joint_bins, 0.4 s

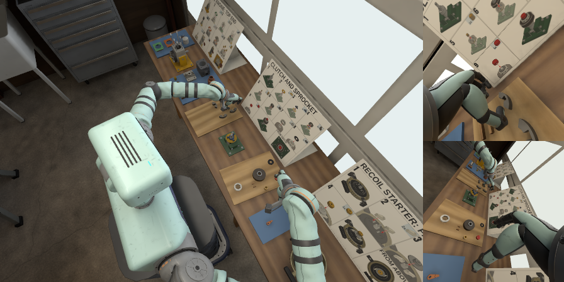R joints 60 61 -38 120 111 -86 31, 416 -120 1129, 0 0 -100, 47 88 0, 81, tips 13 -10 103, 18 89 104, 3 90 105. L joints 31 68 -38 92 65 -58 53, 524 401 925, 0 0 -100, -100 -6 0, 30, tips 13 -10 91, 13 -69 91, 5 -37 63. Torso joints 329. Base. Camera 141 -257 1950, 16 45 -88, 90 -44 -6

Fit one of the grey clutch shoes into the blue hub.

128 128 128 128 128 128 128 255 128 128 128 128 128 128 128 128 128 125 121 126 121 119 135 125 96 128 128 128 128 128 128 128 128 128 128 128 128 128
